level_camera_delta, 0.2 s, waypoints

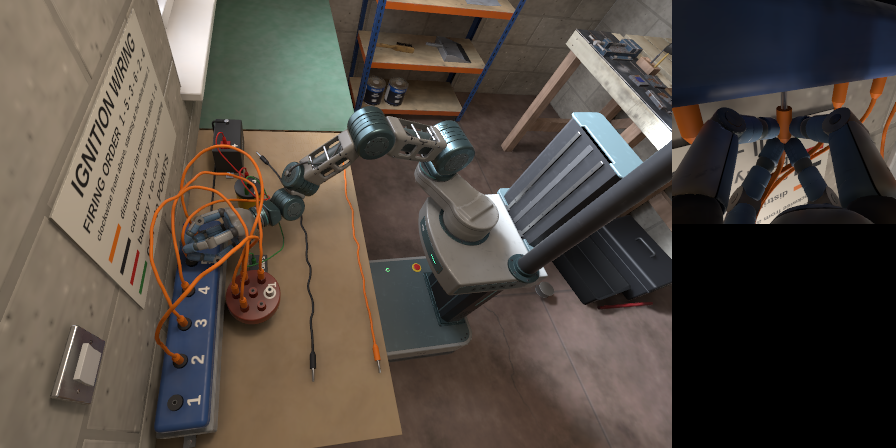R -242 721 385, -82 -3 -57, 43 -70 -57, 13, tips 0 -19 156, 20 0 157, 0 14 158, -13 0 158. Base. Camera 1715, 11 83 55, 99 -14 0

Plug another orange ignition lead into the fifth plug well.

R500504500500500500487t500512494i479500488m500476485r525500484 B500500500
